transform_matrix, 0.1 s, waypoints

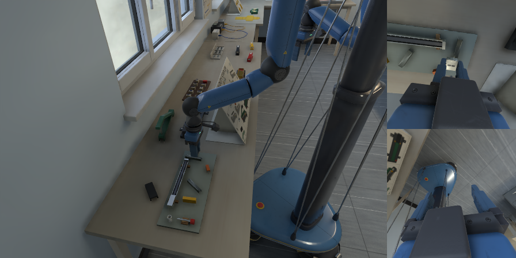R 260 -240 1023, 0 0 -100, 0 -100 0, 94. L 222 480 807, -1 0 -100, 59 -80 -1, 27. Base. Camera -397 892 1501, 66 -44 -61, -59 -81 -6
right matrix: 1.000 0.000 0.000 0.260 0.000 -1.000 -0.001 -0.240 0.000 0.001 -1.000 1.023; gripper: 0.094
left matrix: 0.804 0.595 -0.008 0.222 0.595 -0.804 0.005 0.480 -0.003 -0.008 -1.000 0.807; gripper: 0.027
base: 0.000 0.000 0.000

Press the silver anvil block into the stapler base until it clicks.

right matrix: 1.000 0.000 0.000 0.260 0.000 -1.000 0.000 -0.240 0.000 0.000 -1.000 1.022
left matrix: 0.906 0.422 -0.001 0.269 0.422 -0.906 -0.001 0.456 -0.001 0.000 -1.000 0.833; gripper: 0.014
base: 0.000 0.000 -0.001
